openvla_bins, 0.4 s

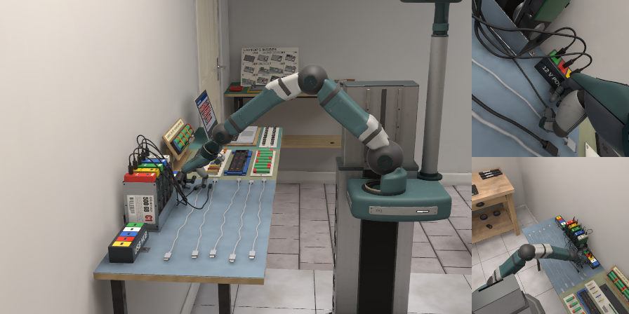R -150 116 1974, 4 92 40, -99 0 11, 8, tips 18 31 106, 18 64 108, 7 44 74. Base. Camera 681, -2 -96 -29

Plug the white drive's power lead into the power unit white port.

128 135 130 128 128 128 21 128 128 128 128 128 128 128 128 128 128 128 128
